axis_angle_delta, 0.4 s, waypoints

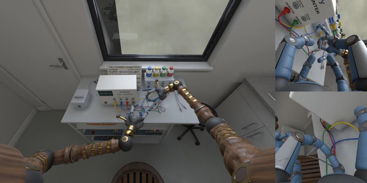R 682 -77 960, -19 89 -41, -5 -42 -91, 0, tips 0 -7 163, 116 0 177, 0 8 163, -123 0 175. L 541 -8 1020, 93 -25 -28, 36 36 86, 56, tips 0 37 179, 38 0 178, 0 -38 179, -38 0 179. Base. Head 0 50. Camera 113 -1 1746, 64 0 -77, 0 -100 0

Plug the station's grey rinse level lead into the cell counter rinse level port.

right position: 0.0 1.1 0.2; rotation: 0.95 0.30 0.11 16.0; thumb: 0.0 1.8 -1.7; index: 0.0 0.0 -0.1; middle: 0.0 -2.7 -2.7; ring: -0.6 0.0 -0.4
left position: 1.3 -2.3 -2.6; rotation: -0.97 -0.03 0.22 14.1; gripper: 5.6; thumb: 0.0 0.0 -0.1; index: 0.0 0.0 0.0; middle: 0.0 0.0 0.0; ring: 0.0 0.0 0.0
base: 0.0 0.0 0.0
